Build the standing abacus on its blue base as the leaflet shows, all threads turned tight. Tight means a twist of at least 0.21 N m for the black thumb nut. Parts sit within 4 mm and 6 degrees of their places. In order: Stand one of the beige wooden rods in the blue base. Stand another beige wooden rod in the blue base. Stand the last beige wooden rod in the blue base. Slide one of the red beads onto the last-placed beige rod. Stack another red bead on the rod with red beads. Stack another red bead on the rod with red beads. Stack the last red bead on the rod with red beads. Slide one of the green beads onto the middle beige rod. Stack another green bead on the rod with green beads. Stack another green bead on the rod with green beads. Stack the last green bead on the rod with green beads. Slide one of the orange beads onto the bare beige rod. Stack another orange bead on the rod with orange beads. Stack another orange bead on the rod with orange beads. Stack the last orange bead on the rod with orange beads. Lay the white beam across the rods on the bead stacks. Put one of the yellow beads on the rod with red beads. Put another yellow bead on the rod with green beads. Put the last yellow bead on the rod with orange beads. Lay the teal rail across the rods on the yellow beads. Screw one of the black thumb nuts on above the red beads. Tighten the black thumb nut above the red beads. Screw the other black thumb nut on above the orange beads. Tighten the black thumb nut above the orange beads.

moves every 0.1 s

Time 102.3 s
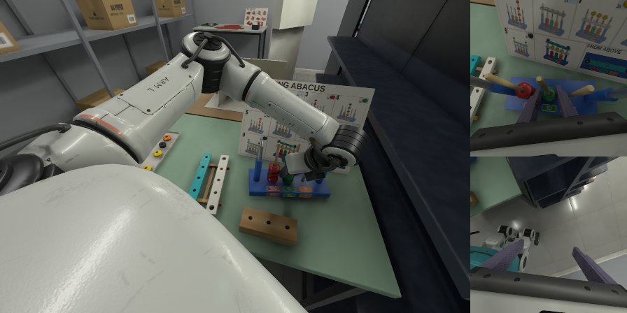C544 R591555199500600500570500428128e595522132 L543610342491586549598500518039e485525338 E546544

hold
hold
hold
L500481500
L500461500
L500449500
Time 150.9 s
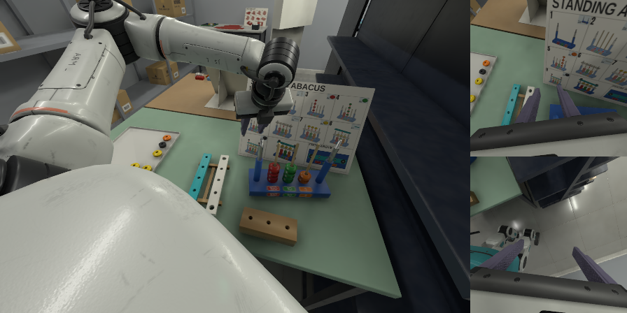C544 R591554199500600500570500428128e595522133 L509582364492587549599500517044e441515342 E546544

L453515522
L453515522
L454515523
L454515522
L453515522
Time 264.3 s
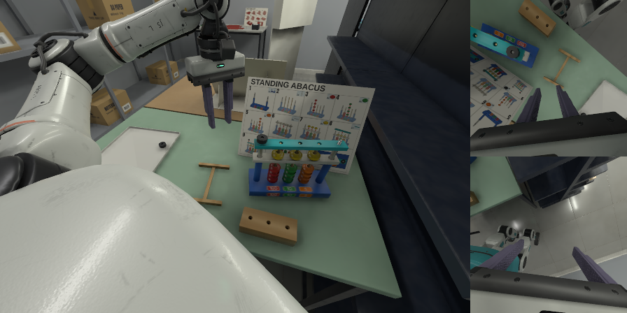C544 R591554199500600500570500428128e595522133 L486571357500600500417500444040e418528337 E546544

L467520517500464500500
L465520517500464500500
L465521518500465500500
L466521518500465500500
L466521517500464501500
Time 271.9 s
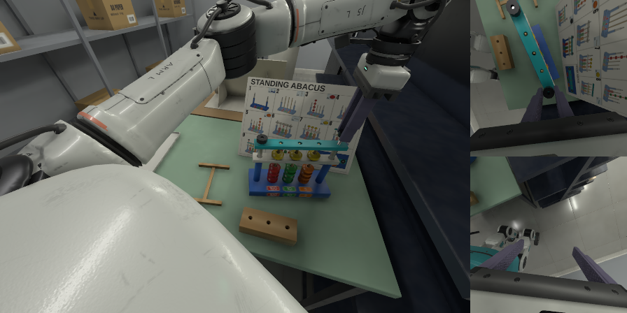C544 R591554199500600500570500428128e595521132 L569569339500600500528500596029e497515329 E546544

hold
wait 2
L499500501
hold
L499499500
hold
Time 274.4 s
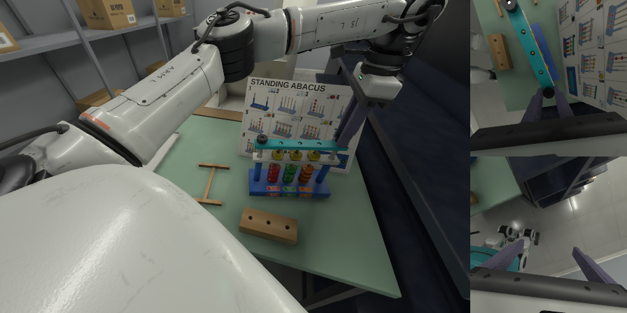C544 R591554199500600500570500428128e595521132 L569573339500600500528500596029e496517330 E546544

L500500500500525500500
L500501500500546500500
L500501500500556500500
L500501500500558500500
L500501500500558500500
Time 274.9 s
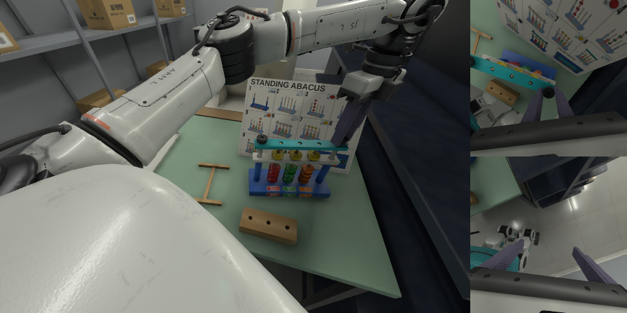C544 R591554199500600500570500428128e595521132 L569573340500600500593500537029e496519330 E546544

L500501500500558500500
L500501500500558500500
L500501499500558500500
L500501499500558500500
L500501499500558500500
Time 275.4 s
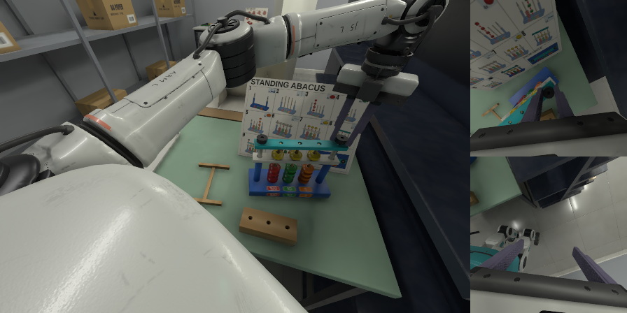C544 R591554199500600500570500428128e595521132 L570573339500600500575500434029e496520331 E546544

L499501499500558500500
L499501500500559500500
L499501500500559500500
L499501500500558500500
L499501500500558500500
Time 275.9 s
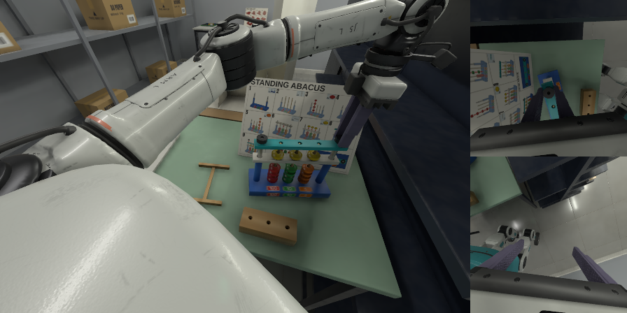C544 R591555199500600500570500428128e595521132 L570573339500600500474500404029e496521331 E546544

L499501500500558500500
L499501500500558500500
L499501500500558500500
L499501500501558500500
L499501500501558500500
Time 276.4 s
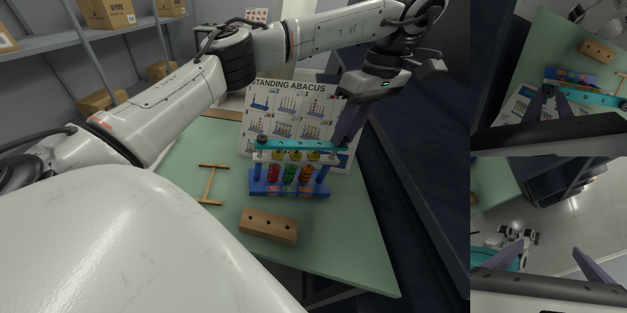C544 R591555199500600500570500428128e595521132 L569573339500600500402500480029e496522331 E546544

L499501501500558500500
L499501501500558500500
L499501501501558500500
L499501501501554500510
L500501501500533500508
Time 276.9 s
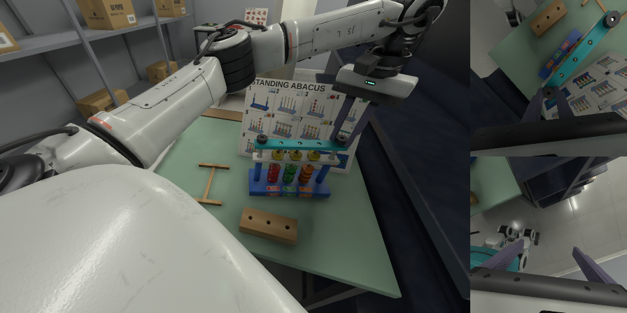C544 R591554199500600500570500428128e595521132 L569573339500600500433500574029e496523331 E546544

L500501500500511500500
hold
L500501500500500500500
hold
L500499500500496500500
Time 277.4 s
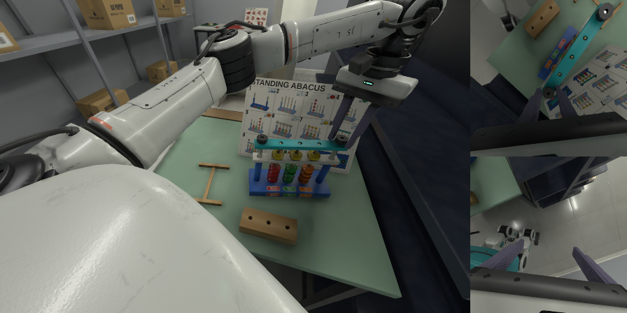C544 R591554199500600500570500428128e595521132 L569574339500600500435500576037e496523331 E546544

L500499500500476500500
L500499500500455500500
L501500500500446500500
L501500500500444500500
L500500500500444500500
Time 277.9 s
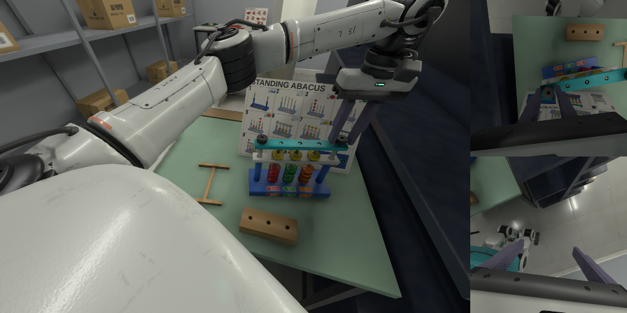C544 R591554199500600500570500428128e595521132 L569573339500600500400500509037e497523331 E546544

L500500500500444500500
L500500500500444500500
L500500500500444499500
L500500500500444499500
L500500500500444500500e499495499
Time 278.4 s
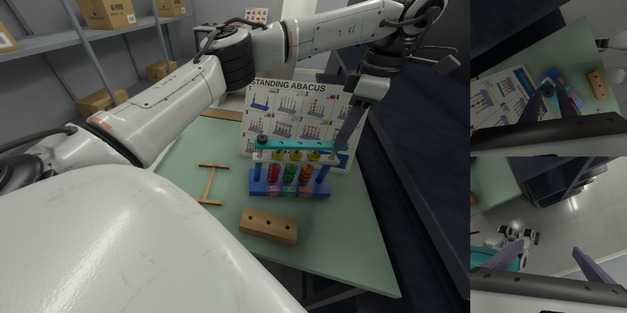C544 R591554199500600500570500428128e595521132 L569573339500600500453500412037e496522331 E546544

L500500500500444500500
L500499500500444500500
L500499500500444499500
L500500500500444499500
L500500500500444500500
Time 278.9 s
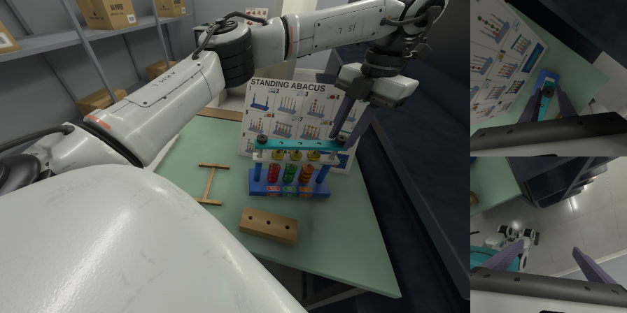C544 R591554199500600500570500428128e595521132 L569573339500600501545500411037e496520331 E546544

L500500500499444500500
L500500500500444500500
L500500501500444500500
L500500500500444500500
L500500500500444500500
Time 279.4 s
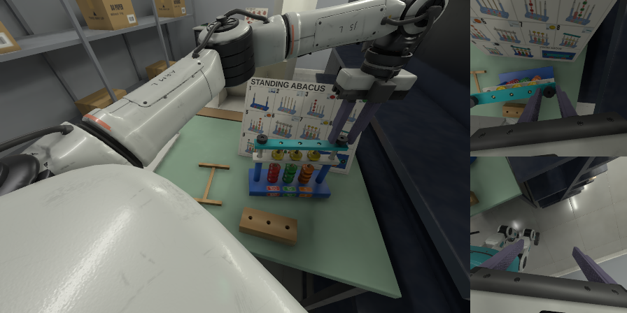C544 R591554199500600500570500428128e595521132 L569573339500600500600500507037e496520331 E546544

L500500500500444500500
L501500500500444500500
L501500500500445500500
L500500500500448500463
L499500500500468500500
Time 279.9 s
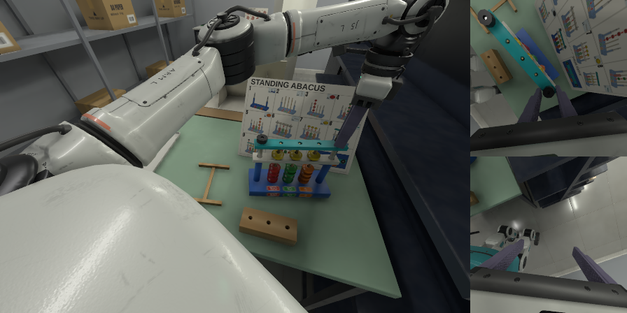C544 R591554199500600500570500428128e595521132 L569573339500600500548500588037e496519330 E546544

L499500500500489500500
L500500500
hold
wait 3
L500500500500525500500
L500500500500549500500
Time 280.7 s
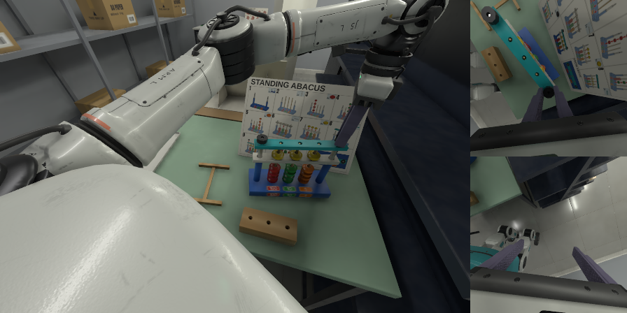C544 R591554199500600500570500428128e595521132 L569573339500600500558500582027e496519330 E546544

L500500500500557500500
L500500500500558500500
L500500500500558500500
L500500500500558500500
L500500500500558500500
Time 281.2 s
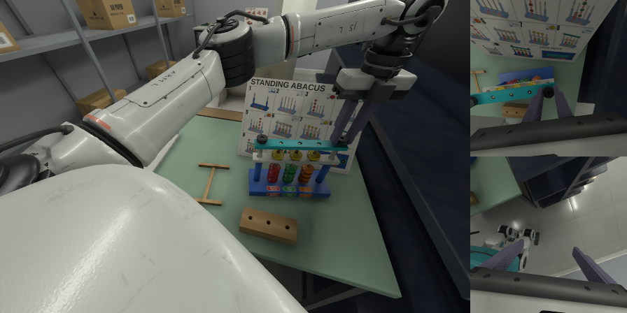C544 R591554199500600500570500428128e595521132 L569573339500600500599500486027e496520331 E546544

L500500500500558500500
L500500500500558500500
L499500500500558500500
L499500500501558500500
L499500500501558500500
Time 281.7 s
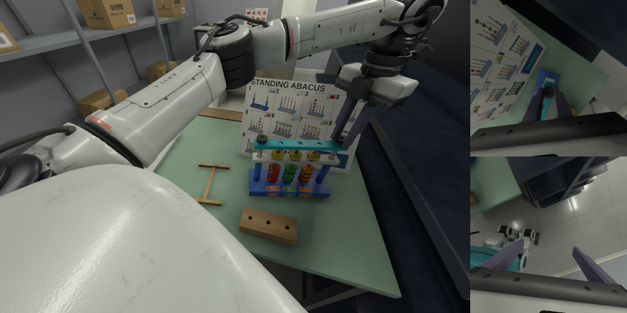C544 R590555199500600500570500428128e595521132 L570573339500600500542500409027e496521331 E546544

L499500500500558500500
L499500500501558500500
L499500500501558500500
L499500500501558500500
L499500501501558500500
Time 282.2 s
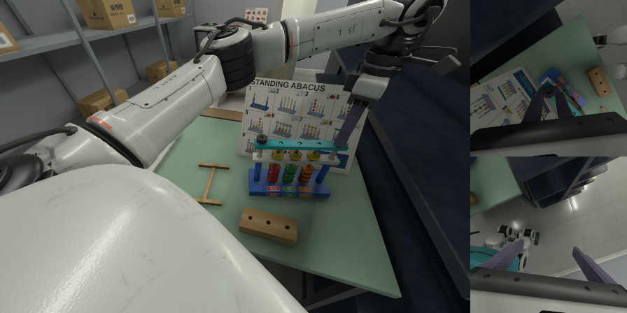C544 R590555199500600500570500428128e595521132 L569573339500600500430500429027e496522331 E546544

L499500501501558500500
L499500501501558500500
L500500501501558500500
L500500501501558500500
L500500501501558500500
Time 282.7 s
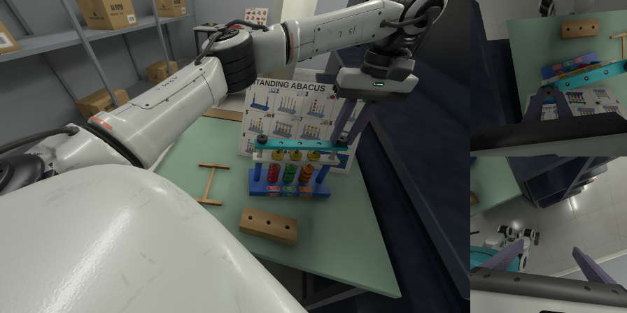C544 R591554199500600500570500428128e595521132 L569573339500600500402500520027e497523331 E546544

L500500501501558500500
L500500501501554500510
L500500501501534499500
L500500501500512499500
hold
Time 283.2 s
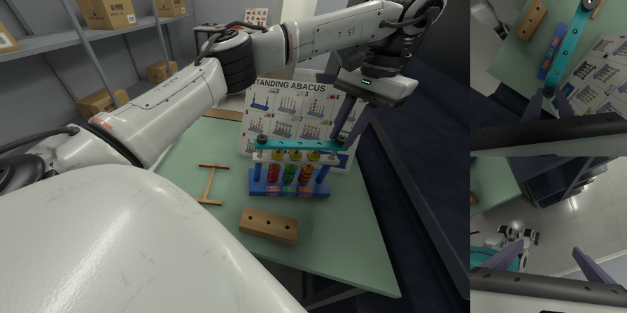C544 R591555199500600500570500428128e595521132 L569573339500600500451500587031e496523331 E546544

L500500500500496500500
L500500499501475500500
L501500499501454500500
L500500500500444500500
L500500500499442500500
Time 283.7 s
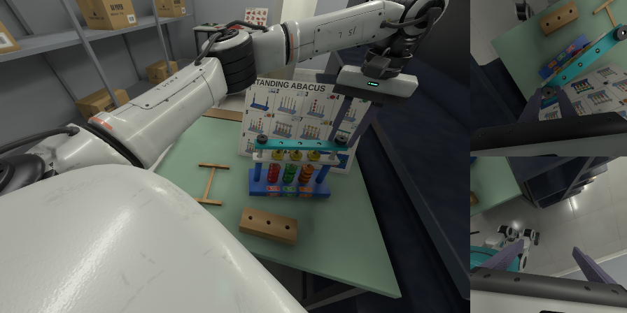C544 R591554199500600500570500428128e595521132 L569574339500600500411500546037e497523331 E546544

L500500500500442500500
L500500500500442500500e497496500
L500500500500442499500
L500500500500442499500
L500500500500442500500
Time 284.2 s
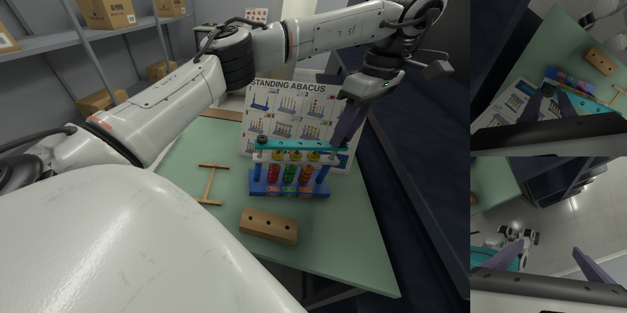C544 R591555199500600500570500428128e595521132 L569574339500600500419500441037e496522331 E546544

L500500500500442500500
L500500500500442499500
L500500500500442499500
L500500500499442500500
L500500500499442500500
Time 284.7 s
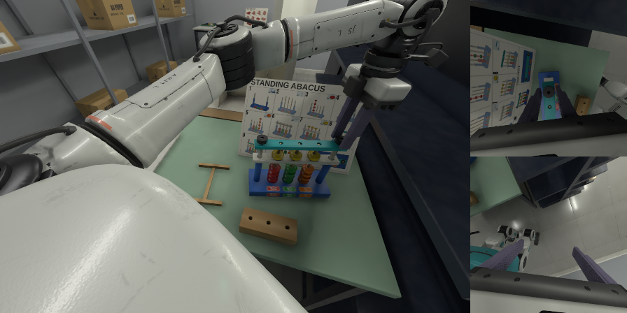C544 R591555199500600500570500428128e595521132 L569574339500600500506500400037e496521331 E546544

L500499500500442500500
L500499500500442500500
L500500500500443500500
L500501500500443500500
L500500500500442500500
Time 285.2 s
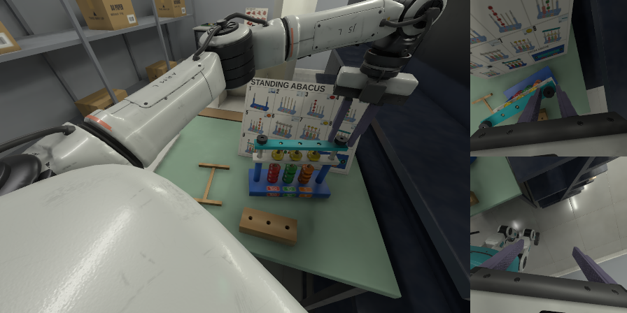C544 R591555199500600500570500428128e595521132 L569574339500600500595500470037e496521331 E546544

L500500500500442500500
L500500500500442500500e498495499
L500500500500442500500
L500500500500442500500
L500500500500446500463
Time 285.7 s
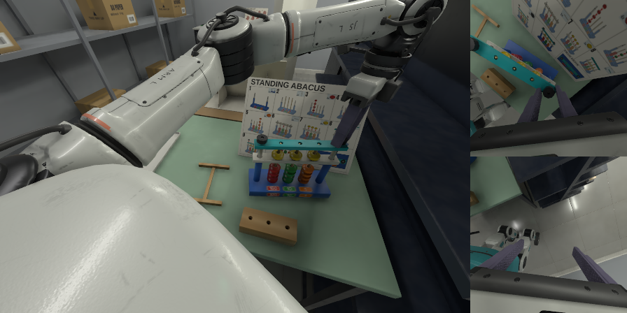C544 R591555199500600500570500428128e595521132 L569573339500600500577500564037e496518331 E546544

L500500500500467500500
L500500499500489500500
hold
L500500500
hold
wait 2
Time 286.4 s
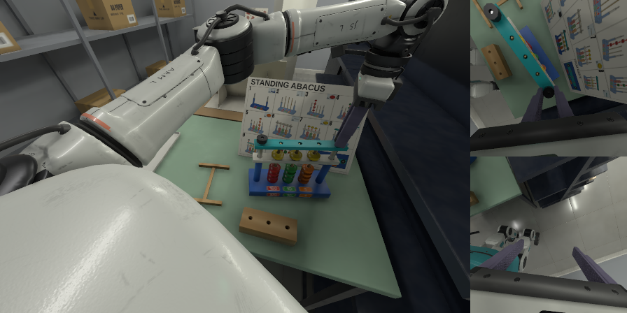C544 R591555199500600500570500428128e595521132 L569574339500600501546499589028e496518331 E546544

L500500500500524500500
L500500500500549500500
L500500500500557500500
L500500500500558500500
L500500500500558500500
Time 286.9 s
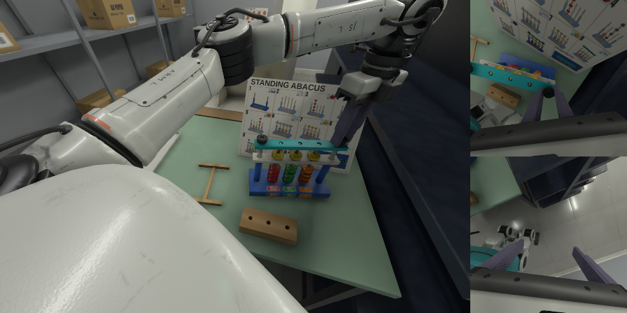C544 R591555199500600500570500428128e595521132 L569574339500600500592500539028e496519331 E546544

L500500500500558500500
L500500500500558500500
L500500500501558500500
L500500500501558500500
L499500500500558501500
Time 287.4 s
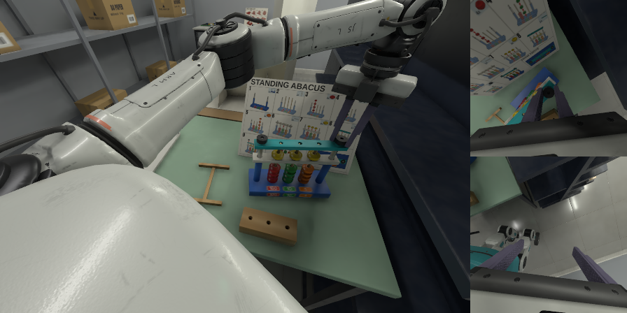C544 R591555199500600500570500428128e595521132 L570574339501600500569500428028e496521331 E546544

L499500500501558501500
L499500500501558500500
L499500500500558500500
L499500500501558501500
L499500500501558500500
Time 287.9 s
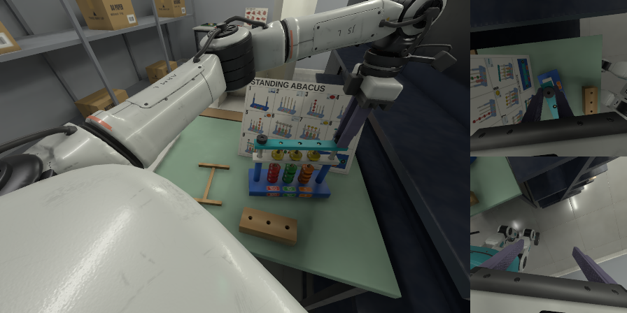C544 R591555199500600500570500428128e595521132 L570574339500600500477500403028e496522331 E546544

L499500500500558500500
L499500500501558500500
L499500501501558500500
L499500501500558500500
L500500501500558500500
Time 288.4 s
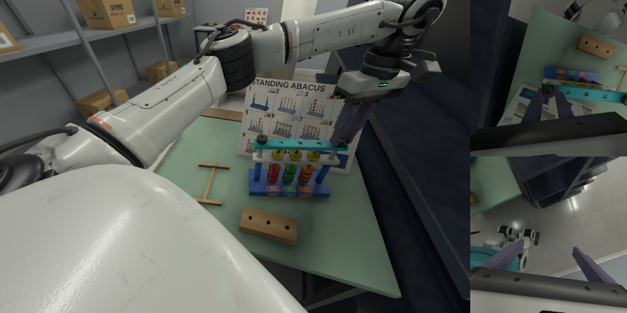C544 R591555199500600500570500428128e595521132 L569574339500600500401500488028e496523331 E546544

L500500501501558500500
L500500501501558500500
L500500501500558500500
L500500501500554500510
L500500501501534500509
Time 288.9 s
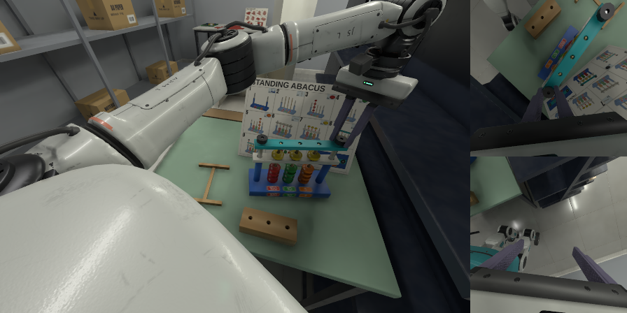C544 R591555199500600500570500428128e595521132 L569574339500600500443500582028e496523331 E546544

L500500501501512500500
hold
L500500499500496500500
L500500499500475500500
L500500500500453500500
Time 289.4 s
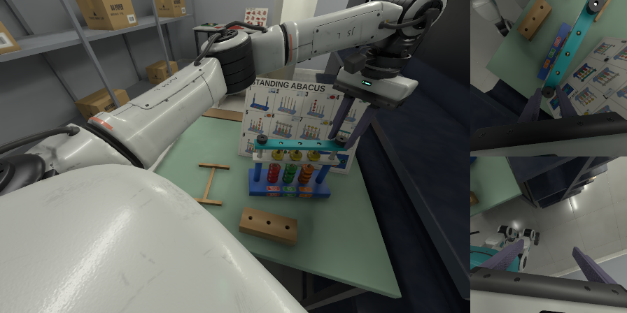C544 R591555199500600500570500428128e595521132 L569574339500600500445500584037e496523331 E546544

L500500500500444500500
L500500499499443500500
L500500499499442500500
L500500500500442500500
L500500500500442500500
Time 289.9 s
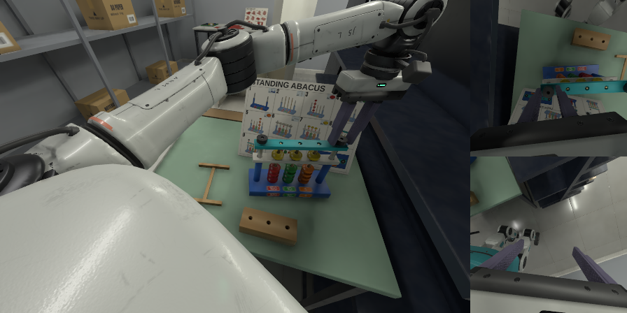C544 R591555199500600500570500428128e595521132 L569574339500600500400500493037e497523331 E546544

L500500500500442499500
L500500500500442499500e498496501
L500500500500442500500
L501500500500442500500
L501500500500442500500
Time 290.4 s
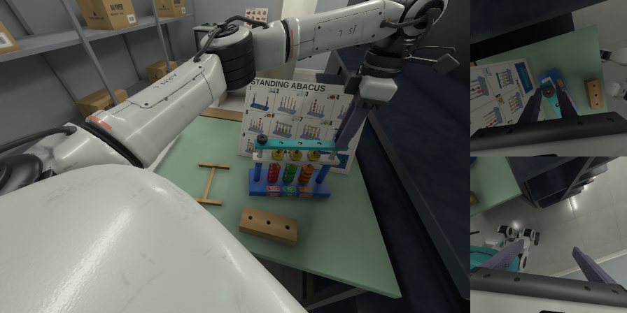C544 R591554199500600500570500428128e595521132 L569574339500600500472500404037e496521331 E546544

L500500500500442499500
L500500500500442499500
L500500501500442500500
L500500500500442500500
L500500500500442500500
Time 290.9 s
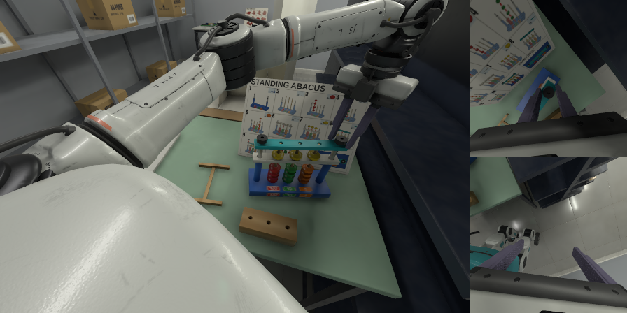C544 R591554199500600500570500428128e595521132 L570574339500600500573500432037e496521331 E546544

L499500500500442500500
L500500500500442500500
L500500500500442499500
L500500500500442499500
L500500500499442500500
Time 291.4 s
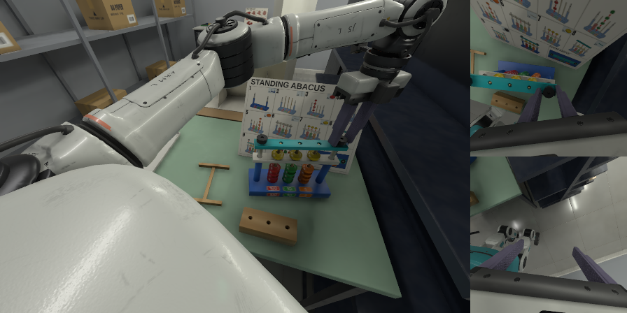C544 R591554199500600500570500428128e595521132 L569574339501600501594499535037e496520331 E546544

L500500500499442500500e501494498
L500500500500446500463
L500499500500466500500
hold
hold
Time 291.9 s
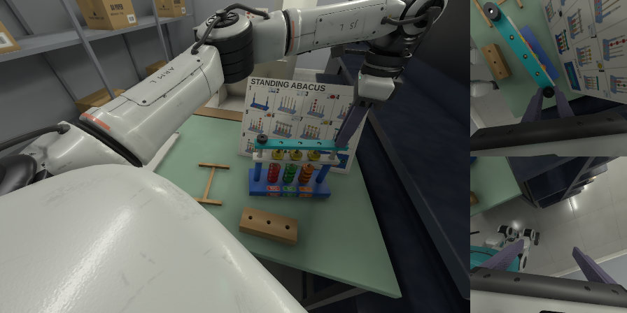C544 R591554199500600500570500428128e595521132 L570573339500600500545500589029e496518331 E546544

hold
hold
L500501500500524500500
L500501500500549500500
L500501500500558500500
L500501500500558500500
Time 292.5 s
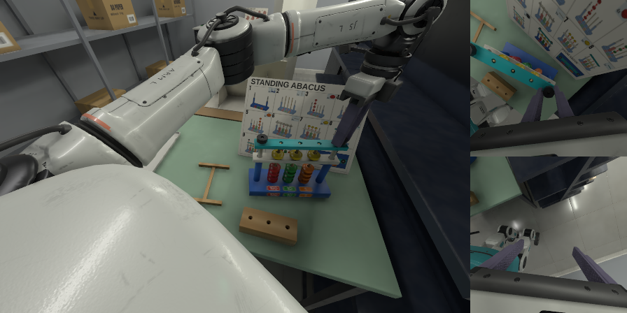C544 R591554199500600500570500428128e595521132 L570573339500600500587500549029e496519331 E546544

L500501500501558500500
L500501500501558500500
L500501500500558500500
L500501500500558500500
L500501500500558500500
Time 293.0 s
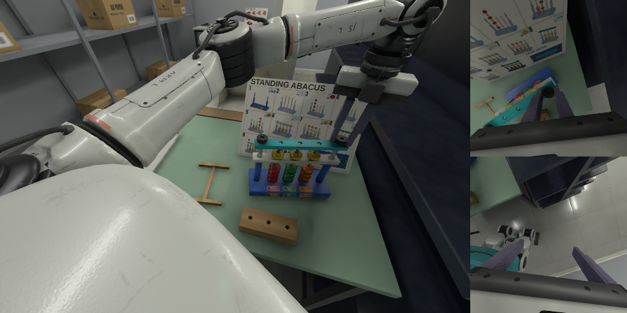C544 R591554199500600500570500428128e595521132 L570573339500600500583500444029e496520331 E546544

L500501500501558500500
L500501500501558500500
L500501500500558500500
L500501500501558501500
L500501500501558500500
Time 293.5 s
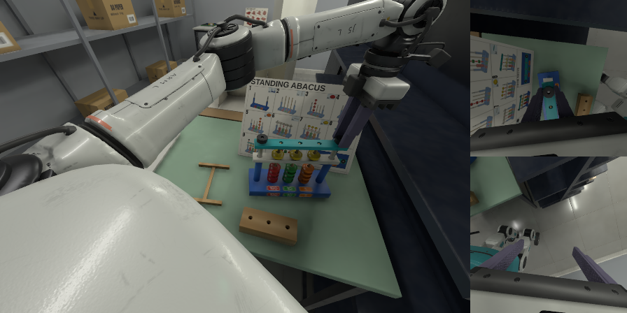C544 R591554199500600500570500428128e595521132 L570574339500600500488500401029e496521331 E546544

L500501500501558500500
L500501500501558500500
L500501500501558500500
L500501500501559500500
L500501500501559500500
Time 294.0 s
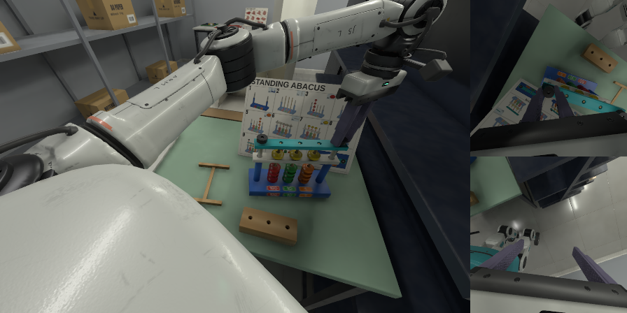C544 R591554199500600500570500428128e595521132 L569574339500600500406500467029e496522331 E546544

L500501500501558500500
L500501500501558500500
L500501500500558500500
L500501500500558500500
L500501500500554500510
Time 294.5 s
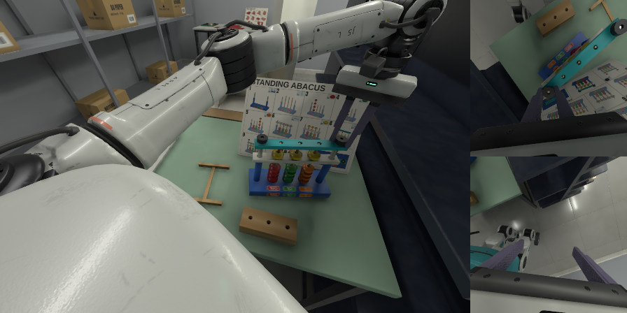C544 R591554199500600500570500428128e595521132 L570574339500600500421500561029e497523331 E546544

L500501500500534500508
hold
hold
hold
hold
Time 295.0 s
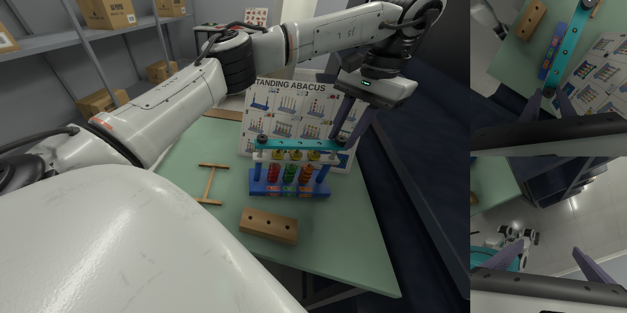C544 R591554199500600500570500428128e595521132 L569574339500600500452500588037e496523331 E546544

L500499500500496500500
L500499500500476500500
L500500500500454500500
L500500500500444500500
L500500500500442500500
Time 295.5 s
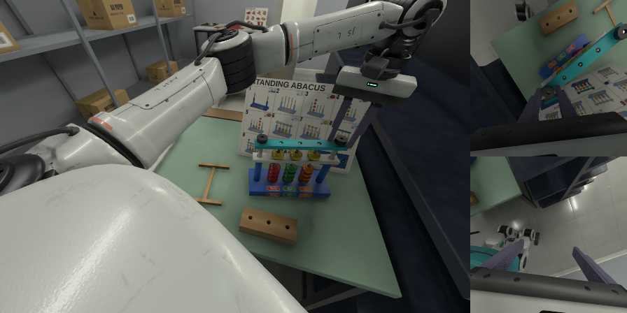C544 R591554199500600500570500428128e595521132 L569574339500600500412500547037e496523331 E546544

L500500500500441500500
L500500500500442500500
L500500500500442500500
L500500500500442499500
L500500500500442499500e498496501
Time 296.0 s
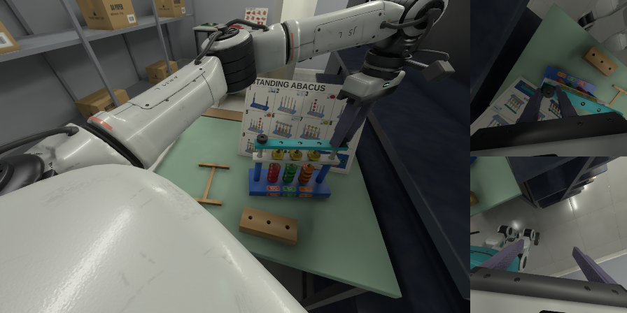C544 R591554199500600500570500428128e595521132 L569574339500600500413500451037e496522331 E546544

L500500500500442500500
L500500500500442500500
L500500500500442499500
L500500500500442499500
L500500500500442500500
